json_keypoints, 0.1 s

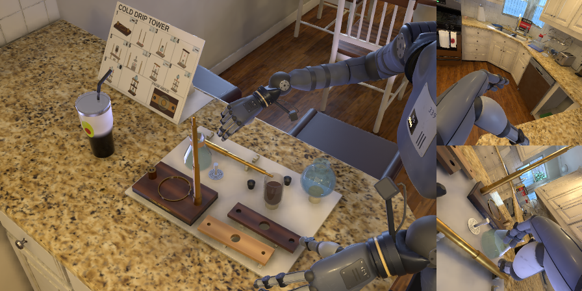R 536 -313 98, 57 -1 -82, 56 74 37, 29, tips 15 25 124, 23 69 125, 6 69 125, -10 40 66, -21 40 59. L 451 368 438, 63 -50 -59, -65 -76 -5, 96, tips 15 12 123, 21 -106 124, 4 -106 125, -13 -107 122, -28 -104 102. Base. Camera 552 807 1110, 1 -73 -69, -100 -1 0
{"right": {"points": [468.3, -311.7, 197.0, 522.9, -331.6, 89.2, 550.0, -295.3, 107.3], "thumb": [15.3, 25.1, 124.1], "index": [23.1, 68.6, 125.4], "middle": [6.0, 69.1, 125.5], "ring": [-9.8, 40.0, 65.8], "little": [-21.4, 39.5, 59.5]}, "left": {"points": [375.4, 428.4, 508.4, 413.4, 324.1, 434.7, 489.1, 411.8, 440.9], "thumb": [15.0, 12.0, 123.1], "index": [21.1, -105.6, 124.2], "middle": [4.0, -106.2, 125.3], "ring": [-12.6, -106.9, 121.5], "little": [-28.1, -104.4, 102.2]}, "base": [0.0, 0.0, 0.000]}

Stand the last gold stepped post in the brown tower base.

{"right": {"points": [474.2, -308.2, 175.3, 531.5, -330.0, 69.3, 558.3, -293.1, 87.5], "thumb": [15.2, 25.1, 124.2], "index": [23.4, 68.5, 125.4], "middle": [6.0, 69.0, 125.4], "ring": [-9.9, 40.2, 65.2], "little": [-20.8, 39.5, 58.9]}, "left": {"points": [374.9, 428.3, 508.6, 412.9, 324.0, 434.9, 488.6, 411.6, 441.1]}, "base": [0.1, 0.0, 0.000]}
